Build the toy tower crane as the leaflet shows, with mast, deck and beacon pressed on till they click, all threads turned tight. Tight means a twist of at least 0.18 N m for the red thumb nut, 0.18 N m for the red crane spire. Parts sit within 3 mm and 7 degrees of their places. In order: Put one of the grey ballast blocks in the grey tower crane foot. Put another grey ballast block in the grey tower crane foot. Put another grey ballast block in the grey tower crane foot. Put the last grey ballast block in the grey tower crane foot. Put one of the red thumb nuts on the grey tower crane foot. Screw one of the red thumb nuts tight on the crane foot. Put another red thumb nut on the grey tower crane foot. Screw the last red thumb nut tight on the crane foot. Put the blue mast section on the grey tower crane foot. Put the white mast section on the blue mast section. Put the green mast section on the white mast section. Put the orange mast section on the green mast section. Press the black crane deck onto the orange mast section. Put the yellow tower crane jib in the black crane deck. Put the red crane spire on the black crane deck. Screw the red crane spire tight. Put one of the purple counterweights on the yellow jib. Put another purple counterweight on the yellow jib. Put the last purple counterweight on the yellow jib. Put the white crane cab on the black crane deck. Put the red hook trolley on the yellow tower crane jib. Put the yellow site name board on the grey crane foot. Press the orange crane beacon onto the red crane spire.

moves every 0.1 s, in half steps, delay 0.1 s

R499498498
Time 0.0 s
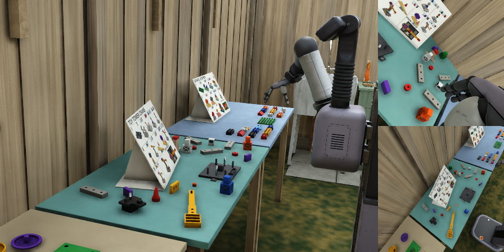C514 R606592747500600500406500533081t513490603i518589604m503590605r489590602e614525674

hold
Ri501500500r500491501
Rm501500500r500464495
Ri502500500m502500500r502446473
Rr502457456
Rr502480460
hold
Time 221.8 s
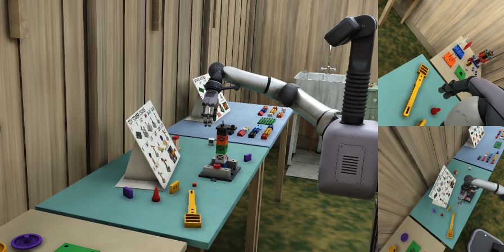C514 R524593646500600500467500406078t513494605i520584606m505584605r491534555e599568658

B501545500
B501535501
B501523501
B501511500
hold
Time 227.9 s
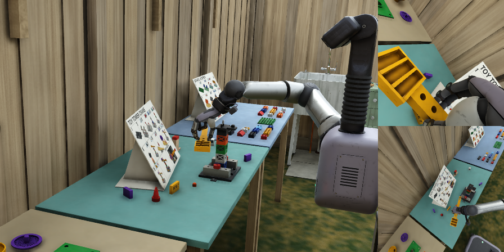C514 R518598622499600500401499510021t513522604i520555605m506555605r491536547e613564642

R544438635500514500500
R547466647500514500500
R549484650500516500500
R548494653502516499500
R548498653502516499500
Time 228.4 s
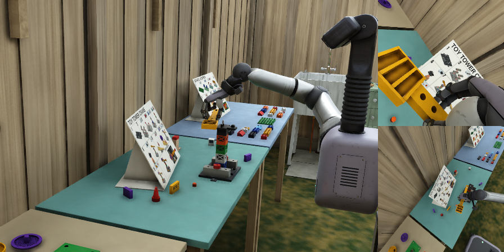C514 R528590651499600500402499520021t513522604i520555605m506555605r491536547e622568644

R549500655502516499500
R549502655500516500500e505518504
R548504653500516500500
R547510647500514500500t503520493i498490497
R541528621502512499500
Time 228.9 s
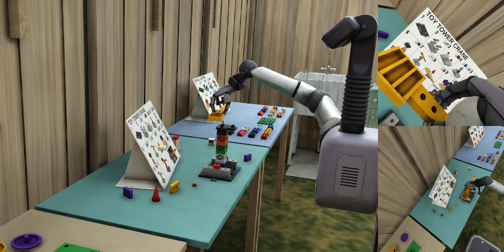C514 R537591682500600499405500530021t513522604i520555605m506555605r491536547e623571645

R530542588503510501500
R518540552
R509524525
hold
hold
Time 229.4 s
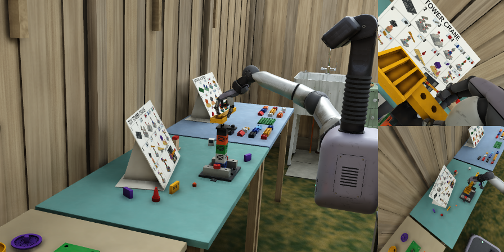C514 R541597694499600500406499534021t514522604i520555605m506555605r491536547e622572645

hold
R502506499500498500500
R502516499500496500500
R501528497
R499536498501496502500
R499538498
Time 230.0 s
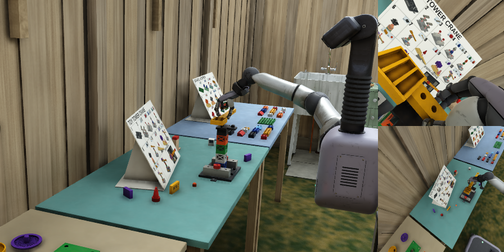C514 R541599694499600500406499533021t514522604i520555605m506555605r491536547e622573645

R501534497
R501522497500500500500
R501512497
Rt501520494
hold
